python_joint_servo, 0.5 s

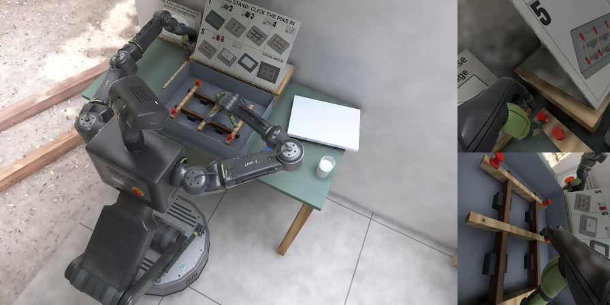R joints 114 52 -102 127 77 -59 18, 438 -131 872, 26 -21 -94, 55 84 -4, 96, tips 15 -33 110, 21 126 110, 4 127 111, -13 128 108, -30 122 87. L joints 93 19 -73 23 99 -66 -21, 719 208 872, -4 -21 -98, -91 42 -5, 16, tips 15 -25 124, 15 -68 125, 7 -44 74, -10 -40 66, -21 -39 60. Torso joints 235. Base. Camera -418 -514 2002, 51 21 -84, 46 -89 6
right.servo_j([1.989, 0.913, -1.782, 2.212, 1.341, -1.024, 0.308])
right.gripper.move(0.096)
right.move_thumb(0.015, -0.033, 0.110)
right.move_index(0.021, 0.126, 0.110)
right.move_middle(0.004, 0.127, 0.111)
right.move_ring(-0.013, 0.128, 0.108)
right.move_little(-0.030, 0.122, 0.087)
left.servo_j([1.619, 0.331, -1.277, 0.409, 1.736, -1.146, -0.362])
left.gripper.move(0.016)
left.move_thumb(0.015, -0.025, 0.124)
left.move_index(0.015, -0.068, 0.125)
left.move_middle(0.007, -0.044, 0.074)
left.move_ring(-0.010, -0.040, 0.066)
left.move_little(-0.021, -0.039, 0.060)
torso.move(0.235)
base.move(0.000, 0.000, 0.000)

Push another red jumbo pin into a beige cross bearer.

right.servo_j([1.990, 0.911, -1.781, 2.212, 1.341, -1.025, 0.310])
right.move_index(0.021, 0.126, 0.111)
right.move_little(-0.030, 0.123, 0.087)
left.servo_j([1.565, 0.308, -1.253, 0.359, 1.733, -1.106, -0.418])
left.move_middle(0.007, -0.044, 0.073)
left.move_ring(-0.010, -0.040, 0.067)
